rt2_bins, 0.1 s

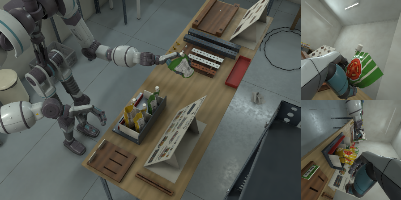R 578 -265 196, 84 -14 -52, 17 99 1, 34, tips 21 31 153, 30 85 154, 5 85 154. L 767 367 133, 93 -17 -34, -32 -82 -48, 51, tips 20 -24 153, 29 -97 154, 6 -94 155. Base. Camera 1216 -812 1499, -30 51 -81, 87 50 -1

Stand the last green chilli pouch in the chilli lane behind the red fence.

0 128 128 128 128 128 128 181 128 128 128 128 128 128 128 128 128 125 128 127 117 133 133 175 128 127 128 128 128 128 128 128 128 128 128 128
